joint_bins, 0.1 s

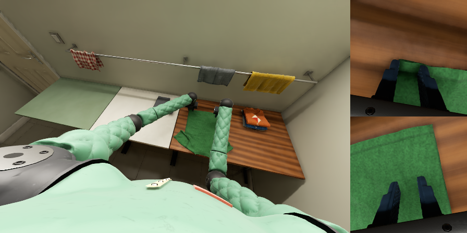R joints 16 -7 3 90 -8 -93 0, 800 -199 79, 21 -1 -98, -5 -100 0, 26. L joints 41 16 -57 69 34 -74 43, 869 42 21, 21 -4 -98, 1 -100 4, 28. Torso joints 927. Base. Camera 138 19 896, 57 14 -81, 24 -97 0

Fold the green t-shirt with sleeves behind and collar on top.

122 130 120 137 129 125 138 61 128 128 128 128 128 128 128 65 128 128 128 128
